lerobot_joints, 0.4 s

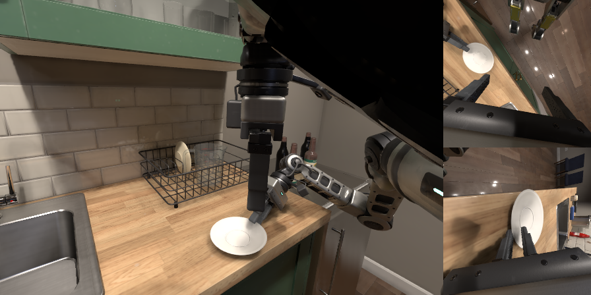R joints -24 30 35 132 -99 84 -134, 324 -282 27, 50 59 -64, 41 49 77, 18. L joints 119 8 -84 91 -60 98 -93, 339 -40 261, 0 0 -100, 0 100 0, 110. Torso joints 428. Camera 349 248 390, 14 -95 -27, -99 -15 2
{"right_j1.pos": -23.8, "right_j2.pos": 29.8, "right_j3.pos": 35.3, "right_j4.pos": 132.4, "right_j5.pos": -98.6, "right_j6.pos": 84.2, "right_j7.pos": -134.1, "right_grip.pos": 16, "left_j1.pos": 119.4, "left_j2.pos": 7.6, "left_j3.pos": -84.2, "left_j4.pos": 91.3, "left_j5.pos": -60.4, "left_j6.pos": 98.1, "left_j7.pos": -92.6, "left_grip.pos": 100, "t1.pos": 427.8}

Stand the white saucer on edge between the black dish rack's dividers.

{"right_j1.pos": -23.2, "right_j2.pos": 29.7, "right_j3.pos": 33.7, "right_j4.pos": 132.3, "right_j5.pos": -99.9, "right_j6.pos": 83.5, "right_j7.pos": -133.7, "right_grip.pos": 16, "left_j1.pos": 119.4, "left_j2.pos": 7.6, "left_j3.pos": -84.2, "left_j4.pos": 91.3, "left_j5.pos": -60.4, "left_j6.pos": 98.1, "left_j7.pos": -92.7, "left_grip.pos": 100, "t1.pos": 427.8}
